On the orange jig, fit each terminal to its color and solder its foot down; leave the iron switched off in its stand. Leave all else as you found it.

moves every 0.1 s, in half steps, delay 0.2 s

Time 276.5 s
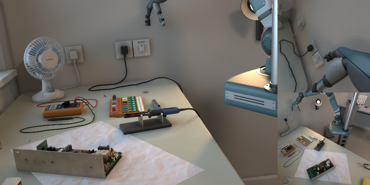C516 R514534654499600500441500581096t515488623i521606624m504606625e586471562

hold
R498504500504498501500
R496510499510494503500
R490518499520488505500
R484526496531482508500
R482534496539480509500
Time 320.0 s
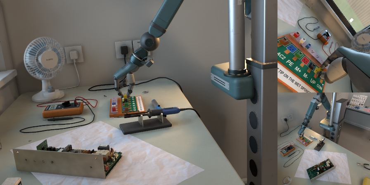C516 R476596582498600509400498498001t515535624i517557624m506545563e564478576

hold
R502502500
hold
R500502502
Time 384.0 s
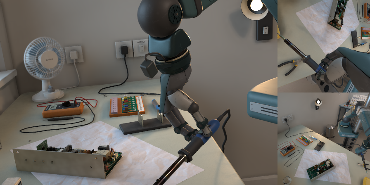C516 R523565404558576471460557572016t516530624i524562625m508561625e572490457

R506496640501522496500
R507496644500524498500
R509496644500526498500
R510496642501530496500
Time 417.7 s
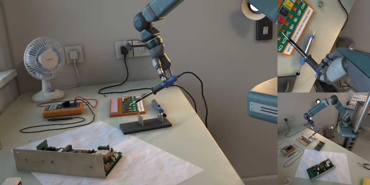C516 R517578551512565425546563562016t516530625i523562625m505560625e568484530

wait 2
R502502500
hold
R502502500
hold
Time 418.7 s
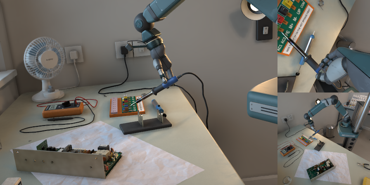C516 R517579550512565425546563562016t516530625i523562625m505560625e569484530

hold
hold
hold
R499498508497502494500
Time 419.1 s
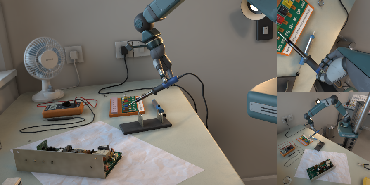C516 R517579550512565425546563562016t514530625i523562625m505561625e569484530

R496498516493502489500
R496498512
hold
hold
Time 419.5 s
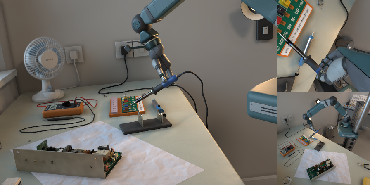C516 R517578552514562423550563560016t514530625i523562625m505561625e567487532

hold
hold
hold
hold
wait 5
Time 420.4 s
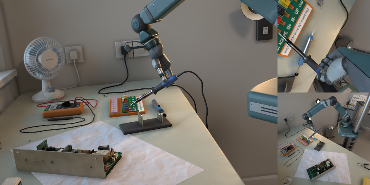C516 R517578552514562423550563560016t514530625i523562625m505561625e566487532

hold
hold
hold
hold
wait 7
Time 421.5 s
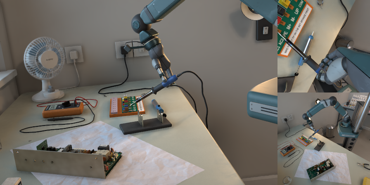C516 R517578552514562423550563560016t514530625i523562625m505561625e566487532

hold
hold
hold
hold
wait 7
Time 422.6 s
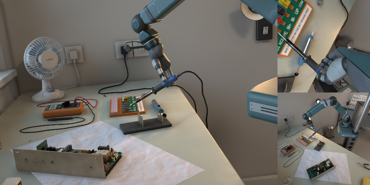C516 R517578552514562423550563560016t514530625i523562625m505561625e566487532

hold
R502500500
R504502501
hold
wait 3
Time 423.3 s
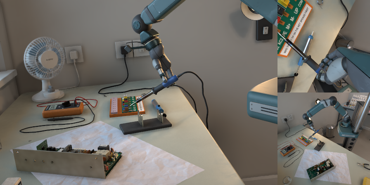C516 R517578552514562423550563560016t514530625i523562625m505561625e567487532

hold
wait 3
R500502500
Rt502526490i499488495
R500502500
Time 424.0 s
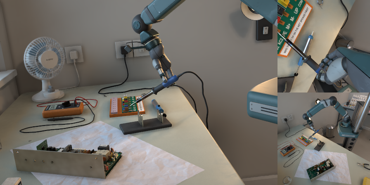C516 R517578552514562423550563560016t514530625i523562625m505561625e567487532

hold
hold
hold
hold
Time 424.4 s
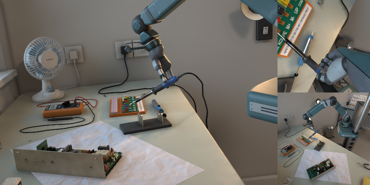C516 R517579552514562423550563560016t514529625i524561624m505561625e566487533

hold
R500498502497502494500
R497496506495502491500
R497498506497500494500
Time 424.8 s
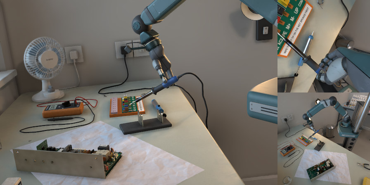C516 R517579552515562423550563559016t514529624i524561624m505561625e566487533

R500498502498500498500
R502498500
hold
hold
hold
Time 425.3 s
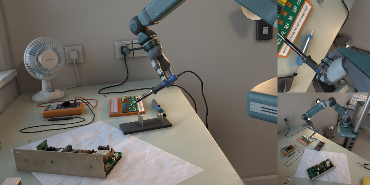C516 R517578553516559421553562558016t514529624i524561624m505561625e565490534

hold
hold
hold
hold
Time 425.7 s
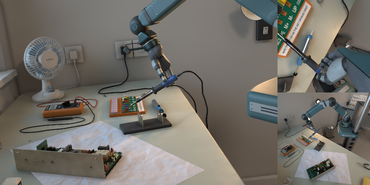C516 R517578553516559421553562558016t514529624i524561624m505561625e565490534

hold
hold
Rt503527491m500485492
hold
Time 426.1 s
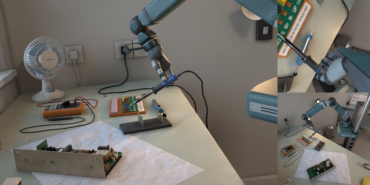C516 R517578553516559421553562558016t514529624i524561624m505561625e565490534

hold
hold
hold
hold
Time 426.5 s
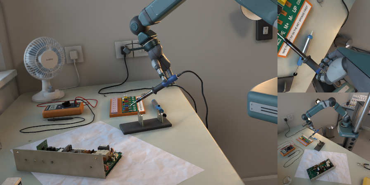C516 R517578553516559421553562558016t514529625i524561624m505560624e565490534

hold
Rt504528490i498490497
hold
hold
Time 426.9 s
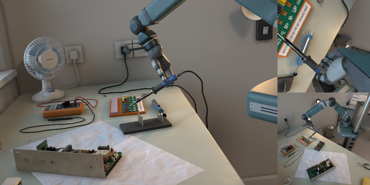C516 R517578553516559421553562558016t514529625i524561624m505560624e565490534

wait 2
R504480497
R512462500500502500500
R522456517502508500500
R531462540504516503500
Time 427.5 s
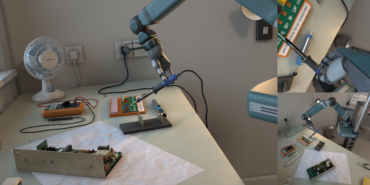C516 R517577553516559421553562558016t515529625i524561625m505560624e565489534

R541484576509526507500
R545506603511534508500
R541518602511532508500
R530522583511526506500
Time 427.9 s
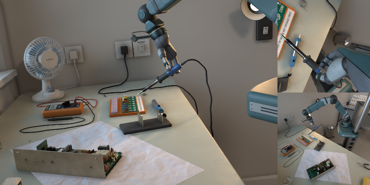C516 R524570562505563422558562553016t515529625i524561625m505560624e573484536

R512528550508516503500
R495534522
R491524505
hold
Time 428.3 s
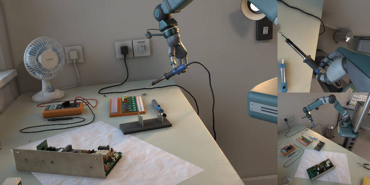C516 R530575581487568427565561545016t515529625i524561625m505560624e577486544

hold
hold
hold
hold
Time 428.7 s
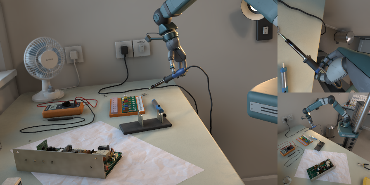C516 R529578582487568428565561545016t515529625i524561625m505560624e576488545

Rt502528490i498488496
hold
hold
hold
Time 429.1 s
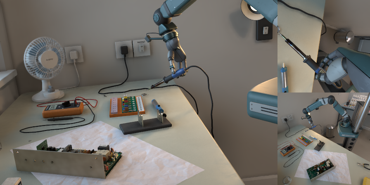C516 R529578582487568428565561545016t515529625i524561625m505560624e576488545

R498512500505500505500
R496524499509500509500
R496524499
R498520500502500502500
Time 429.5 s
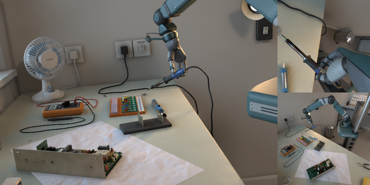C516 R529579582486569429564561546016t515529625i523561625m505560624e576487545

R500514500
R500508500
R500506500
R500506498
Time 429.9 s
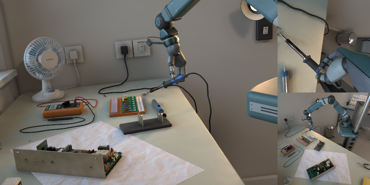C516 R528584582484570431563561548016t515529625i523561625m505560624e576487545

Rt501528490
hold
hold
hold
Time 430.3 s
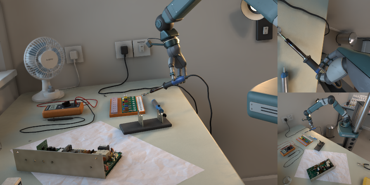C516 R529585582484570431563561548016t515529625i523561625m505560624e576488545

hold
hold
hold
hold
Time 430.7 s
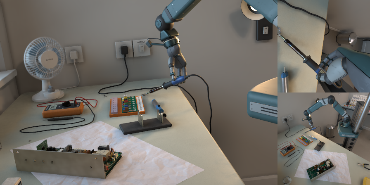C516 R528585581484570431563561548016t514529625i523561625m505560624e576488545

hold
hold
hold
hold
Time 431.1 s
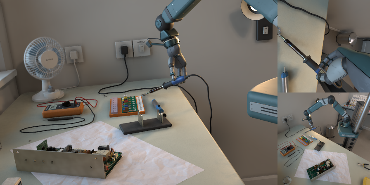C516 R528585581484570431563561548016t514529625i523561625m505560624e576488545

hold
Rm501486494
hold
hold
